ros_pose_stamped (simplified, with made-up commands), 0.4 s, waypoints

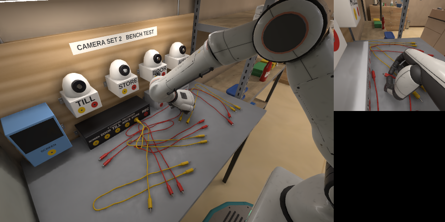R 693 -143 814, 44 -24 -87, -49 -87 -1, 0, tips 25 58 154, 26 84 156, 9 62 90, -14 59 81, -31 59 73. Base. Camera 240 401 1344, 55 -55 -63, -71 -71 0
pose: {position: {x: 0.6931, y: -0.1428, z: 0.8137}, orientation: {x: 0.934, y: -0.249, z: 0.250, w: 0.060}}
gripper: {position: 0.0000}
thumb: {thumb_x: 0.0247, thumb_y: 0.0580, thumb_z: 0.1536}
index: {index_x: 0.0258, index_y: 0.0844, index_z: 0.1558}
middle: {middle_x: 0.0095, middle_y: 0.0622, middle_z: 0.0901}
ring: {ring_x: -0.0144, ring_y: 0.0586, ring_z: 0.0806}
little: {little_x: -0.0309, little_y: 0.0588, little_z: 0.0731}
base: {forward: 0.0000, left: 0.0000, turn_left: 0.000}

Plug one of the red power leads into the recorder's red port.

pose: {position: {x: 0.6874, y: -0.0838, z: 0.8382}, orientation: {x: 0.951, y: -0.172, z: 0.255, w: 0.010}}
gripper: {position: 0.0002}
thumb: {thumb_x: 0.0266, thumb_y: 0.0691, thumb_z: 0.1480}
index: {index_x: 0.0276, index_y: 0.0734, index_z: 0.1505}
middle: {middle_x: 0.0095, middle_y: 0.0641, middle_z: 0.0893}
ring: {ring_x: -0.0142, ring_y: 0.0610, ring_z: 0.0793}
little: {little_x: -0.0305, little_y: 0.0591, little_z: 0.0725}
base: {forward: 0.0002, left: 0.0000, turn_left: 0.000}
